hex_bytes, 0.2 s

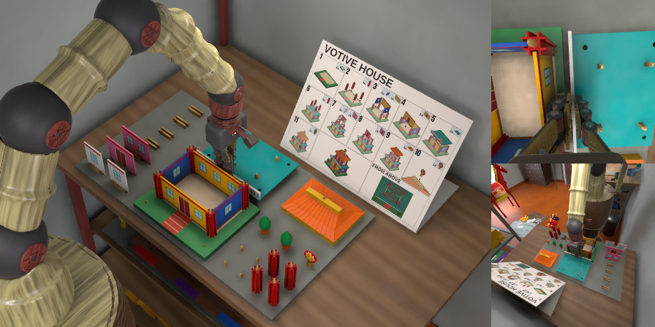R -46 1399 1221, 0 100 0, 67 0 75, 4. Base. Camera 1461, 0 75 66, 100 0 0

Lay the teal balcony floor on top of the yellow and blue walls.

8057F35F4800800800FFE800800800
